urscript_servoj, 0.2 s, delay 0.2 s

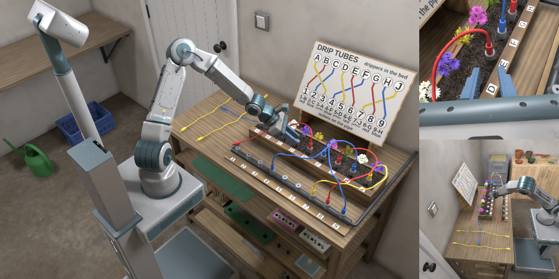R joints -27 45 -54 118 -121 1 -7, 568 -261 139, 36 -64 -68, -87 -50 0, 27. Torso joints 574. Base. Camera -358 -851 1149, 46 57 -68, 72 -69 -9
servoj([-0.4655, 0.7867, -0.9466, 2.0516, -2.1052, 0.0211, -0.1156])
rq_move(192)
set_torso([0.574])
set_base([0.000, 0.000, 0.0000])

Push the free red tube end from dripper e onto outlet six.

servoj([-0.6092, 0.8041, -1.1646, 1.9619, -2.2768, -0.7297, 0.0855])
set_base([0.000, 0.000, 0.0001])
